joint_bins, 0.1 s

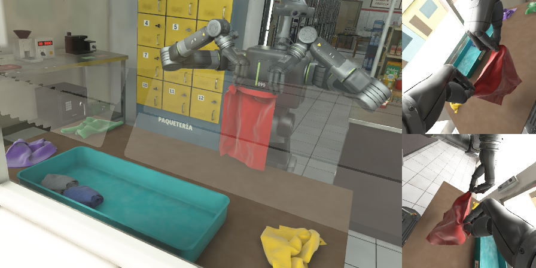R joints 89 39 -55 114 105 -83 -1, 354 -57 1183, 0 3 -100, 17 98 3, 0, tips 14 39 125, 22 50 125, 2 49 125, -13 47 121, -28 48 109. L joints 89 38 -51 129 80 -101 55, 353 85 1178, 1 -1 -100, -87 50 -1, 0, tips 15 -41 124, 21 -47 124, 4 -49 125, -12 -47 122, -28 -50 110. Torso joints 330. Base. Camera 1541 368 1463, -84 -40 -38, -46 88 9

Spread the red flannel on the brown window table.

128 128 128 128 128 128 128 0 128 128 128 128 128 128 128 128 128 128 128 128 128 128 128 128 128 128 128 128 128 128 1 128 128 128 128 128 128 128 128 128 128 128 128 128 128 128 128 128 128 128
